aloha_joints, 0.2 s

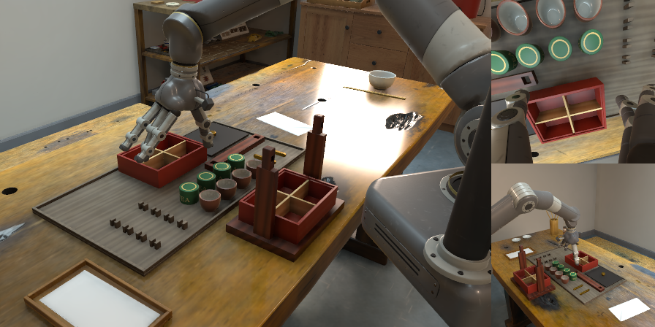R joints -10 52 44 81 -52 67 -74, 566 419 96, -1 11 -99, -41 91 10, 152, tips 0 -91 176, 30 120 161, 0 90 178, -30 123 158. Torso joints 672. Base. Camera -400 562 567, 84 -27 -47, -29 -96 4
[-0.176, 0.900, 0.768, 1.420, -0.911, 1.170, -1.288, 1.00, 0.000, -0.091, 0.176, 0.030, 0.120, 0.161, 0.000, 0.090, 0.178, -0.030, 0.123, 0.158, 0.672, 0.000, 0.000, 0.000]

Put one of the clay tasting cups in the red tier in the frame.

[-0.176, 0.893, 0.769, 1.425, -0.908, 1.172, -1.283, 1.00, 0.000, -0.089, 0.176, 0.030, 0.124, 0.158, 0.000, 0.086, 0.178, -0.030, 0.124, 0.157, 0.672, 0.000, 0.000, 0.000]
